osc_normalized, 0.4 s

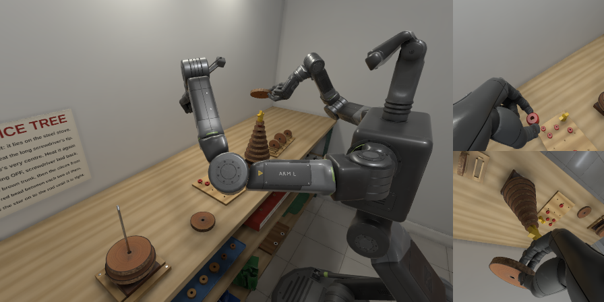R 519 -230 379, 97 4 -24, -23 47 -85, 8, tips 15 34 124, 24 57 125, 6 57 125, -10 42 56, -22 42 51. L 572 194 368, -10 -39 -92, -97 26 0, 8, tips 15 -30 124, 15 -62 125, 6 -44 69, -10 -41 61, -21 -40 55. Base. Camera 22 802 646, 52 -72 -46, -80 -60 2

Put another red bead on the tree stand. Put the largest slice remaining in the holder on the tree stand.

[0.016, 0.497, 0.026, -0.349, -0.232, 0.204, 1.00, 0.000, 0.000, 0.000, 0.000, 0.000, 0.000, 0.000, 0.000, 0.000, 0.000, 0.000, 0.000, 0.000, 0.000, 0.000, 0.000, 0.003, -0.001, -0.001, 0.003, -0.003, 1.00, 0.000, 0.000, 0.000, 0.000, 0.000, 0.000, 0.000, 0.000, 0.000, 0.000, 0.000, 0.000, 0.000, 0.000, 0.000, 0.000, 0.000, 0.000]
